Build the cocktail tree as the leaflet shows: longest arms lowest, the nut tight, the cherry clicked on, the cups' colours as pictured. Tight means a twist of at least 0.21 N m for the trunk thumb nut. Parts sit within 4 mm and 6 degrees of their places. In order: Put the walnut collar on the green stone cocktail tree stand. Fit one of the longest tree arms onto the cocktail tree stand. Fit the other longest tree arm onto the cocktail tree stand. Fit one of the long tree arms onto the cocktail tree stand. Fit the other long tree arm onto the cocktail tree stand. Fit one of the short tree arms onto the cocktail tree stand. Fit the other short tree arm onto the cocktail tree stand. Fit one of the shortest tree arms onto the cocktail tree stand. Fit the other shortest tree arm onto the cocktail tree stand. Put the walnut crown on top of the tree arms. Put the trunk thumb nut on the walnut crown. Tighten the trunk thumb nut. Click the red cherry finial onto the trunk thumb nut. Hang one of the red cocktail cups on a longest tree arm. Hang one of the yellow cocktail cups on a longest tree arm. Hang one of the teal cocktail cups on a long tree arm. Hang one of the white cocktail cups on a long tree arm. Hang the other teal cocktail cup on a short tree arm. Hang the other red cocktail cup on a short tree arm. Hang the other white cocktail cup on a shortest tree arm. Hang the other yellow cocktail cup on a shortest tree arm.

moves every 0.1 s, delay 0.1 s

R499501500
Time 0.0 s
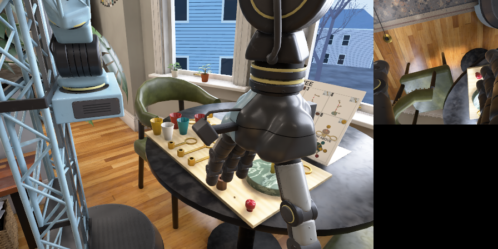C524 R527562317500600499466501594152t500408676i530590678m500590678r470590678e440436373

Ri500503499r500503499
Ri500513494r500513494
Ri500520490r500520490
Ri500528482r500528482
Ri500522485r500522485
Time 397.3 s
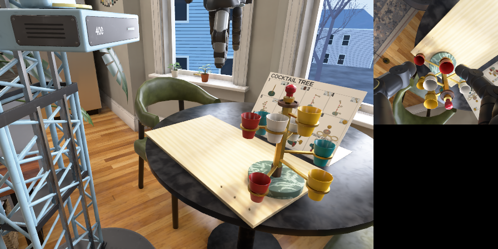C524 R524522410500600500523500597066t500454676i530623659m500544678r470623659e461352403

done
